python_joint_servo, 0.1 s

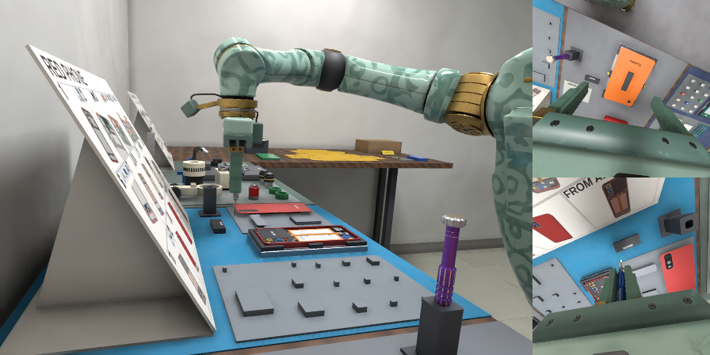R joints 133 55 -116 90 -109 102 17, 585 -359 86, 0 0 -100, -29 -96 0, 13. L joints 139 44 -95 97 159 -129 101, 535 224 234, 0 0 -100, 0 100 0, 110. Torso joints 141. Base. Camera 807 268 221, -40 -90 -18, -91 40 5
right.servo_j([2.314, 0.968, -2.016, 1.579, -1.895, 1.773, 0.294])
right.gripper.move(0.013)
left.servo_j([2.420, 0.766, -1.657, 1.696, 2.780, -2.244, 1.765])
left.gripper.move(0.110)
torso.move(0.141)
base.move(0.000, 0.000, 0.000)

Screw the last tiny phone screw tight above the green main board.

right.servo_j([2.342, 0.977, -2.034, 1.635, -1.887, 1.766, -0.089])
right.gripper.move(0.000)
left.servo_j([2.419, 0.766, -1.657, 1.696, 2.779, -2.244, 1.764])
